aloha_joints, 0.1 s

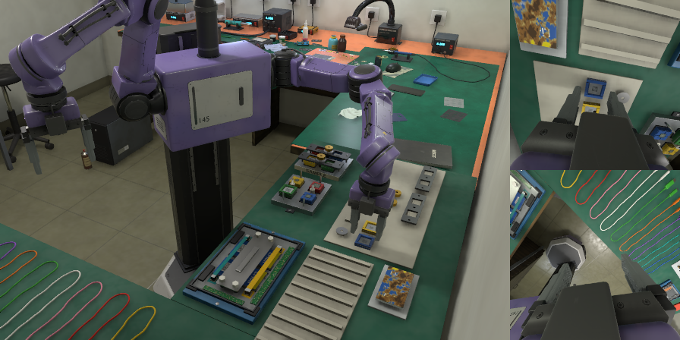R joints 165 -15 -51 105 49 -93 -27, 365 -459 1090, 0 0 -100, 0 -100 0, 94. L joints 96 25 76 66 -50 -99 13, 620 154 846, 0 0 -100, -83 -55 0, 51. Torso joints 655. Base. Camera 1260 -489 1563, -75 40 -53, 47 88 -1
[1.682, 0.434, 1.330, 1.144, -0.869, -1.724, 0.227, 0.54, 2.880, -0.256, -0.893, 1.830, 0.856, -1.622, -0.463, 1.00, 0.655, 0.000, 0.000, 0.000]

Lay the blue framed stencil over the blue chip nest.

[1.652, 0.428, 1.317, 1.135, -0.900, -1.679, 0.206, 0.54, 2.880, -0.256, -0.893, 1.830, 0.856, -1.622, -0.463, 1.00, 0.655, 0.000, 0.000, 0.000]
